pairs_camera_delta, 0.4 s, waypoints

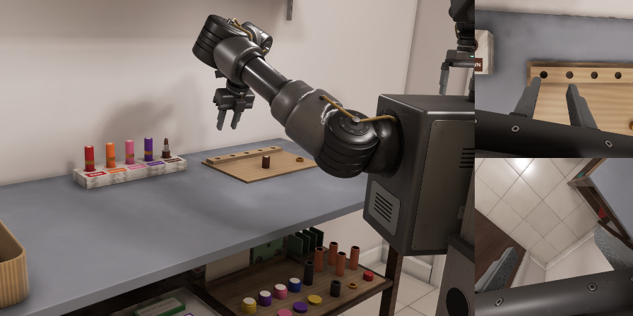R 678 -203 1479, -5 96 29, -98 0 -18, 110. L -32 -100 1480, -24 76 60, 88 -9 47, 38. Base. Camera 460, 5 -96 -29

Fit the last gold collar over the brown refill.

R: position x=+0 y=+0 z=+0 | L: position x=+145 y=+25 z=+44 rotation rx=-4.0 ry=-0.1 rz=-2.5 | base forward=+0 left=+0 turn_left=+0.0
